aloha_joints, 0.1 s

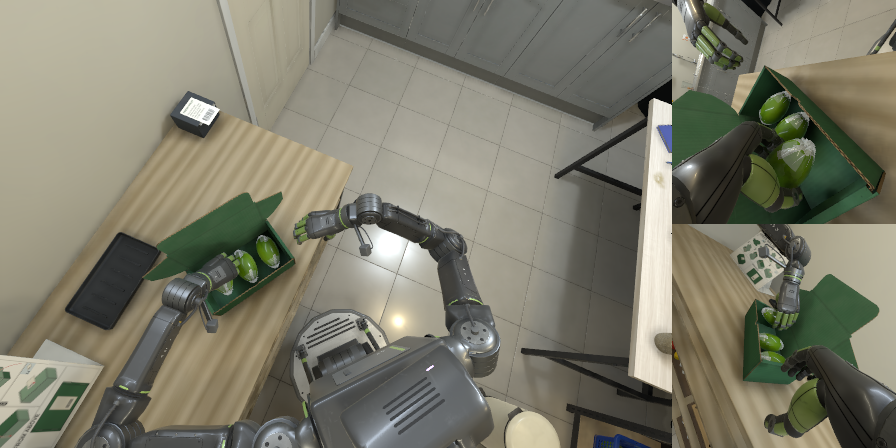R joints 50 30 -45 108 76 -71 -17, 448 -14 984, 6 20 -98, 25 95 21, 66, tips 15 6 124, 21 87 125, 4 88 126, -12 88 122, -28 90 109. L joints 78 70 -85 113 -94 56 137, 458 275 939, 27 26 -93, -22 95 20, 52, tips 15 -10 125, 21 -76 126, 4 -78 125, -13 -76 121, -27 -73 109. Torso joints 434. Base. Camera 220 95 1885, 26 -20 -94, -40 -91 9
[1.368, 1.215, -1.477, 1.966, -1.638, 0.979, 2.398, 0.54, 0.015, -0.010, 0.125, 0.021, -0.076, 0.126, 0.004, -0.078, 0.125, -0.013, -0.076, 0.121, -0.027, -0.073, 0.109, 0.879, 0.530, -0.783, 1.893, 1.319, -1.245, -0.295, 0.69, 0.015, 0.006, 0.124, 0.021, 0.087, 0.125, 0.004, 0.088, 0.126, -0.012, 0.088, 0.122, -0.028, 0.090, 0.109, 0.434, 0.000, 0.000, 0.000]

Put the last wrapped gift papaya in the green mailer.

[1.288, 1.200, -1.505, 1.940, -1.703, 0.892, 2.393, 0.38, 0.014, -0.022, 0.124, 0.020, -0.067, 0.124, 0.004, -0.076, 0.125, -0.013, -0.074, 0.121, -0.027, -0.073, 0.109, 0.878, 0.530, -0.783, 1.893, 1.319, -1.245, -0.295, 0.69, 0.015, 0.005, 0.124, 0.021, 0.087, 0.125, 0.004, 0.087, 0.126, -0.012, 0.088, 0.122, -0.028, 0.089, 0.109, 0.434, 0.000, 0.000, 0.000]
